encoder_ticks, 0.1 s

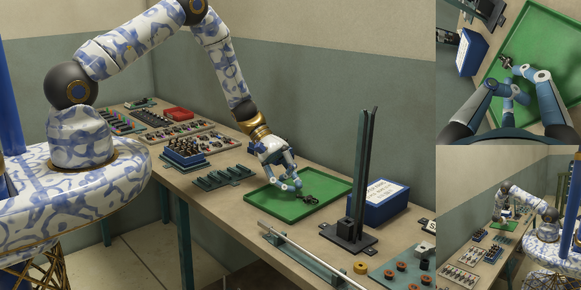R joints 2 57 -4 102 -80 47 -29, 529 -225 42, 8 -76 -65, -8 64 -76, 24, tips 0 28 102, 14 8 147, -14 8 146. Torso joints 523. Base. Camera -178 -898 539, 53 77 -37, 81 -58 -4
2065,2698,2007,3212,1135,2579,1724,24,0,28,102,14,8,147,-14,8,146,523,0,0,2048

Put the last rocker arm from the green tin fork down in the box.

2076,2727,1997,3193,1120,2565,1734,24,0,28,102,14,8,147,-14,8,146,523,0,0,2048
